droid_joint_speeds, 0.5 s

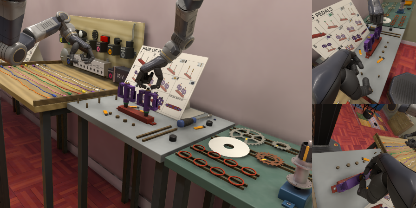R joints 17 88 -129 60 -29 65 65, 463 -74 133, 0 0 -100, -66 75 0, 5, tips 17 32 107, 18 62 108, 7 43 74, -10 40 66, -21 39 59. L joints 73 26 -48 93 68 -108 -39, 370 264 178, -32 -34 -88, -73 69 0, 14, tips 18 -27 106, 17 -67 108, 6 -44 74, -10 -40 66, -21 -39 60. Torso joints 691. Base. Camera -260 -757 390, 72 63 -30, 68 -73 9

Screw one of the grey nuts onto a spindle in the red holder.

[-0.13, -0.04, 0.01, -0.17, -0.08, 0.26, -0.27, 1.00, 0.000, -0.008, 0.001, 0.003, -0.009, 0.000, 0.000, 0.000, 0.000, 0.000, 0.000, 0.000, 0.000, 0.000, 0.000, 0.00, 0.00, 0.00, 0.00, 0.00, 0.00, 0.00, 0.86, 0.000, 0.000, 0.000, 0.000, 0.000, 0.000, 0.000, 0.000, 0.000, 0.000, 0.000, 0.000, 0.000, 0.000, 0.000, 0.000, 0.000, 0.000, 0.000]
